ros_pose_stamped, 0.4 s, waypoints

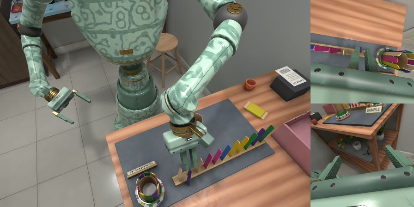R 324 -241 847, 50 80 -33, 83 -55 -6, 110. L 657 171 972, 51 12 -85, 23 -97 0, 14. Base. Camera 803 70 1495, -59 4 -81, 12 99 -4
right_pose: {position: {x: 0.3242, y: -0.2412, z: 0.8471}, orientation: {x: -0.726, y: -0.371, z: -0.497, w: 0.297}}
right_gripper: {position: 0.1100}
left_pose: {position: {x: 0.6570, y: 0.1707, z: 0.9721}, orientation: {x: -0.956, y: -0.112, z: -0.269, w: 0.031}}
left_gripper: {position: 0.0141}
base: {forward: 0.0000, left: 0.0000, turn_left: 0.000}

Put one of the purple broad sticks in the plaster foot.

right_pose: {position: {x: 0.3240, y: -0.2411, z: 0.8472}, orientation: {x: -0.726, y: -0.371, z: -0.497, w: 0.297}}
left_pose: {position: {x: 0.6558, y: 0.1715, z: 0.9388}, orientation: {x: -0.956, y: -0.117, z: -0.269, w: 0.033}}
